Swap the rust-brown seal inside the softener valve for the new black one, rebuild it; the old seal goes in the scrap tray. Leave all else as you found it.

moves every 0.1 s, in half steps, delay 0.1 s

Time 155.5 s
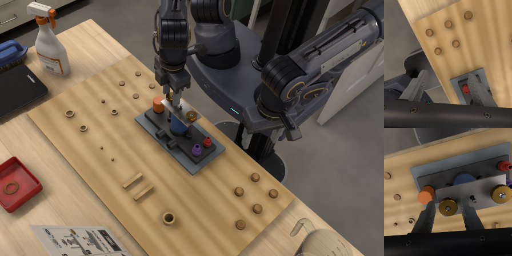C554 R497719434500600500572500431042e491625504 L553701385500600500404500473066e617621425

R502500502500378500500
R502498502500382500500
R502498502500380500500e470516504
R500498502500380500500
R500500502500382500500
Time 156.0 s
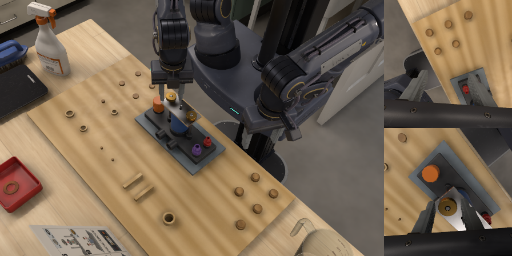C554 R497719434500600500595500531042e484629505 L553701385500600500404500473066e617621425

R502500502500382500500
R502498502500380500500
R500498502500378500500
R500500502500382500500e466524500
R500500502498378500500
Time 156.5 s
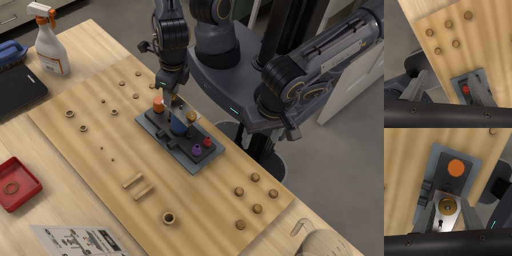C554 R497719434500600500529500596042e479632505 L553701386500600500404500473066e617621425

R500498504498380500500
R502498504500380500500
R502500502500382500500
R502500500500378500500
R500498502500380500500e464536494
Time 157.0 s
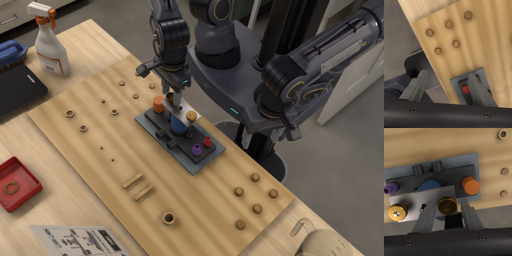C554 R497719434501600500423500563042e469640504 L553701385500600500404500473066e617621425

R500498502500378500500
R500500502498388500460
R502500502498420500460
R502498502500460500460
R502498502500486500500
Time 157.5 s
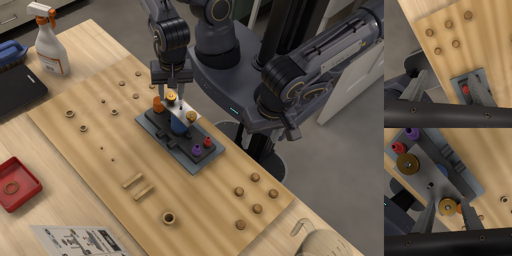C554 R497719434500600500402500483042e463647503 L553701385500600500404500473066e617621425

R502500502500496500470
hold
hold
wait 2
R502500502500548500500
R502500502500596500500
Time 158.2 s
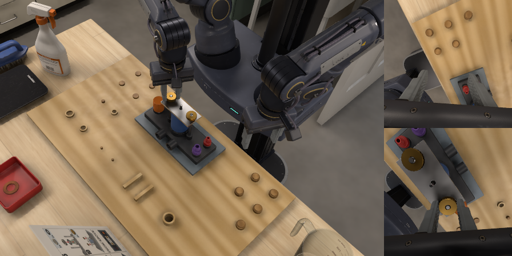C554 R497718434500600500402500478028e464646503 L553701386500600500404500473066e617621425

R502500502500620500500e528468504
R500500502500618500500
R500500502500622500500
R500500502500622500500
R500500502500620500500
